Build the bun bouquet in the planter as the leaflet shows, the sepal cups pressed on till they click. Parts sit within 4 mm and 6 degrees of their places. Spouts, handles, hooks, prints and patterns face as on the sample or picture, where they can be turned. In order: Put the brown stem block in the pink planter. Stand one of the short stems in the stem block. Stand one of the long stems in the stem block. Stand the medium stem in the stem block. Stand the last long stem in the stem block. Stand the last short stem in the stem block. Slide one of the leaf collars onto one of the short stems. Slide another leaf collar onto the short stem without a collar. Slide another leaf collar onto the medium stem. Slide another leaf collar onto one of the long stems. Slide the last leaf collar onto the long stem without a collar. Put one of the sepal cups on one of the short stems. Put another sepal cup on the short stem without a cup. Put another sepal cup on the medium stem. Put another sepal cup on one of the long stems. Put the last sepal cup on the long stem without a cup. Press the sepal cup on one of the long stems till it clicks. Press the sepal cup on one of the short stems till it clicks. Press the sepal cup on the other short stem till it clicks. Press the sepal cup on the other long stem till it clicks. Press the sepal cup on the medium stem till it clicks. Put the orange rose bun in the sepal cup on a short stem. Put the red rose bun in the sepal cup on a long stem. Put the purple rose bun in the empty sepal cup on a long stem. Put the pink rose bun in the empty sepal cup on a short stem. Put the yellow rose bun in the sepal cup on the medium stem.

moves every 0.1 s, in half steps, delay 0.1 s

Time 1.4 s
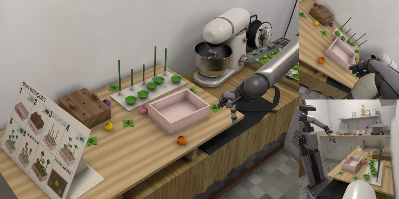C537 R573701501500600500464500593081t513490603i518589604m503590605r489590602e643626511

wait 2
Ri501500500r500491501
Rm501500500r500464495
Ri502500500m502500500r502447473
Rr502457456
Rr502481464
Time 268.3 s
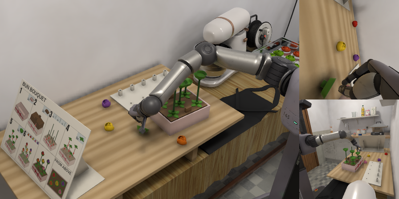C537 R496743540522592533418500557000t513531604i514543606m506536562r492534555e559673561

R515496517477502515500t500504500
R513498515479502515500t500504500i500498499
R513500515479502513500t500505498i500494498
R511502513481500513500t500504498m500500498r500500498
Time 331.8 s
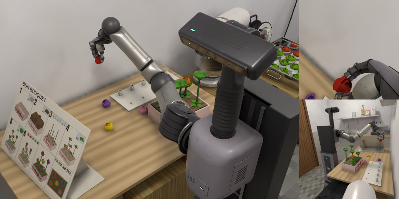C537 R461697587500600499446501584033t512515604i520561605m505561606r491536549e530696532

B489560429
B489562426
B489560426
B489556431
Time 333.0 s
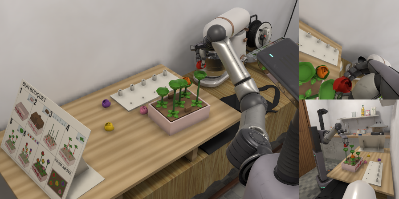C537 R557697580500600499484501599033t512516604i520561605m505561606r491536549e595695505

hold
hold
hold
hold
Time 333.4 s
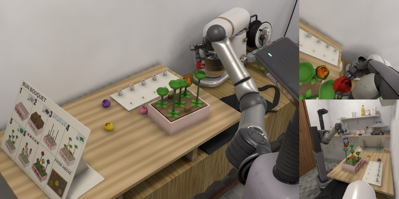C537 R557697579500600500484500599033t513516604i520561605m505561606r491536549e595695505

R502498500
R508498502500502500500
R512498505
R512498505500504500500
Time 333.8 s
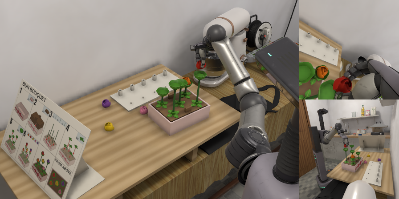C537 R558697580500600499484501599033t513516604i520561605m505561606r491536549e595695505

hold
hold
hold
hold
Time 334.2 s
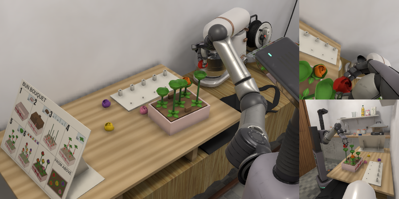C537 R559697581500600499485501599033t513516604i520561605m505561606r491536549e595695505

hold
hold
R498498498
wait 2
R493500488
R489504475
R487516473
R489524475
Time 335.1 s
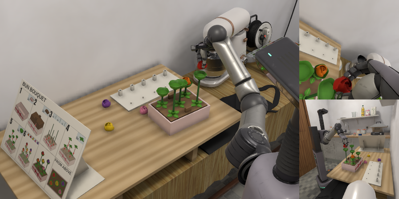C537 R558698578500600500485500599033t513516604i520561605m505561606r491536549e596696504

R493526486
R496520492
R498514496
R498512496
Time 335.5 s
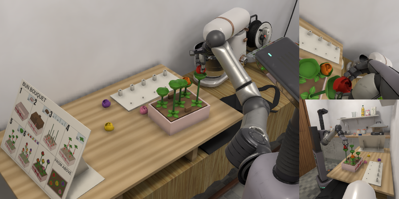C537 R557702577500600499486501599033t513516604i520561605m505561606r491536549e598699503

R498512496
R498514498
R498514498
R498512498
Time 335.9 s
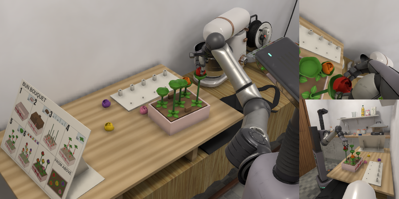C537 R557704577500600499485501599033t513516604i520561605m505561606r491536549e599700503

R498508492
R499504488
R499500486
R499498486
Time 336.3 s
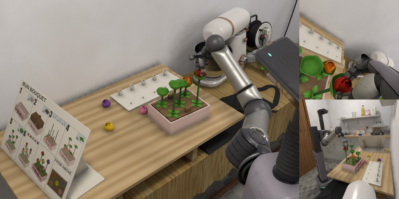C537 R557705576500600499485501599033t513516604i520561605m505561606r491536549e600701502

hold
hold
hold
Rt499505500i499497500m501497499
hold
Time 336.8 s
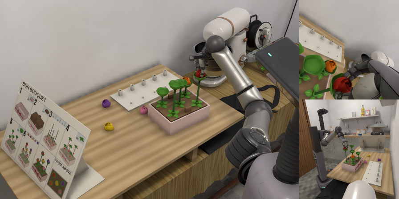C537 R557705575500600499485501599033t512516604i520561605m505561606r491536549e600701502

hold
R496498496
hold
hold
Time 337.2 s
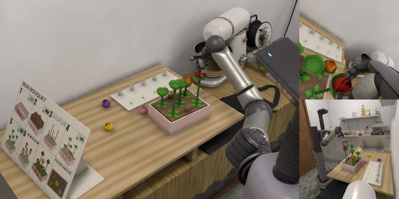C537 R557705575500600499485501599033t512515605i519561606m506561605r491536549e600701502

hold
R498498496
hold
Rt501506499
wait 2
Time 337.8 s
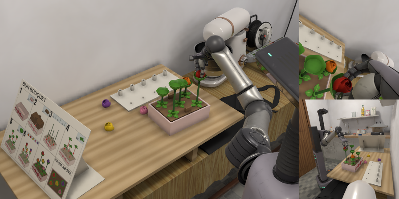C537 R557705574500600499485501599033t512516605i519561606m506561605r491536549e600701502

hold
hold
R498500496
hold
hold
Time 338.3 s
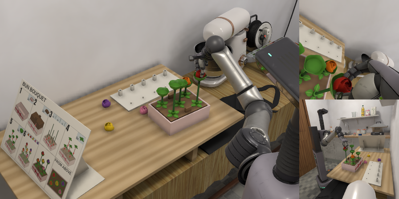C537 R557705574500600499485501599033t512516605i519561606m506561605r491536549e600701502

hold
hold
R500498498
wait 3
Rt501503500i500499500m500498500
Rt499500500i500499500m500499500
Rt500498500i500502500m500502500
Rt500497500i500503500m500503500
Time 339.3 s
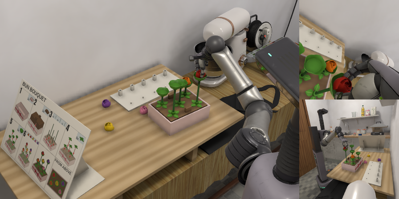C537 R557705574500600499485501599034t512515605i519561606m506562606r491536549e600701502

Rt500496500i500505500m500504500
Rt500493500i500509500m500508500r500499501
Rt500486500i500515500m500515500r500499504
R498498496t501489500r500499504
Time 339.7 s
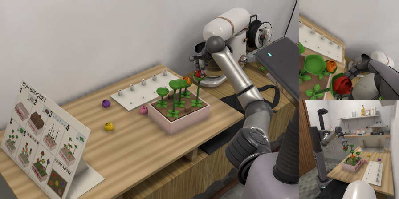C537 R557705574500600499485501599047t512509605i519569606m506568606r491535550e600701502

Rr500499504
hold
hold
Rm499500500r500500501
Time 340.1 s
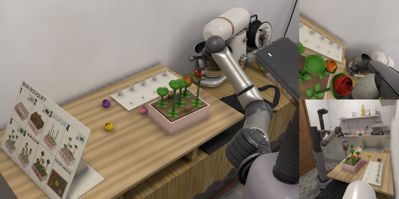C537 R557705574500600499485501599067t513500605i519579606m505579606r491534555e600701501

hold
R498494498
R498484498
R498470498e488490507
R498458498e483482511
R498450498e488476509
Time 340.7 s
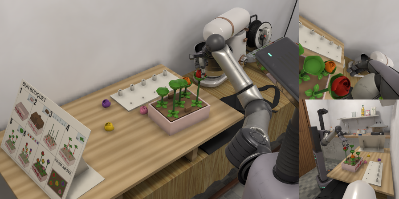C537 R557702574500600499485501599067t513500605i519579606m505579606r491534555e599700502

R498456498e492472510
R498470496
hold
hold
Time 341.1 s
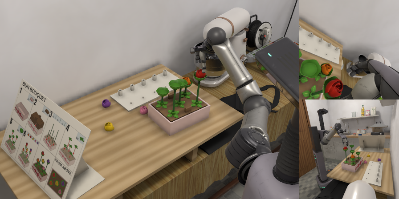C537 R557697574500600499485501599067t513500605i519579606m505579606r491534555e598697503

hold
hold
R498488498
R498480498
R498472498
